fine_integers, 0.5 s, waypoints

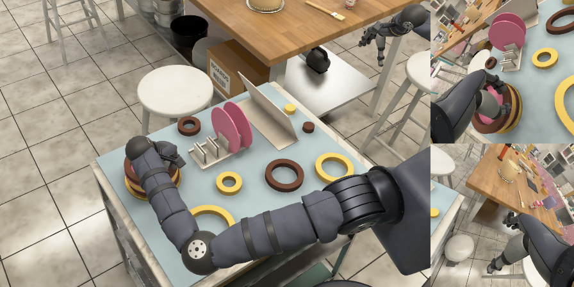R 660 -230 262, 0 0 -100, 100 0 0, 96, tips 15 -12 123, 21 106 124, 4 106 125, -13 107 122, -28 104 102. L 486 532 127, 0 1 -100, -78 63 1, 29, tips 15 -25 124, 23 -69 126, 7 -68 125, -10 -40 66, -22 -39 59. Base. Camera -323 652 1128, 64 -21 -74, -31 -95 0
66003,-23016,26225,-22210,-22212,9,9600,1498,-1204,12306,2110,10564,12424,397,10632,12533,-1253,10668,12163,-2814,10436,10223,48600,53233,12679,-13530,28324,119,2861,1493,-2480,12413,2342,-6854,12554,651,-6830,12486,-1002,-4032,6631,-2157,-3905,5911,0,0,0

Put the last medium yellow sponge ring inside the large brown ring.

66019,-23016,26220,-22212,-22215,2,9600,1492,-1200,12307,2112,10562,12425,393,10631,12533,-1256,10666,12164,-2816,10434,10224,45088,33605,11650,-9118,30008,-65,2879,1513,-2442,12408,2340,-6857,12557,645,-6801,12488,-1012,-3997,6589,-2065,-3870,5860,3,13,-1
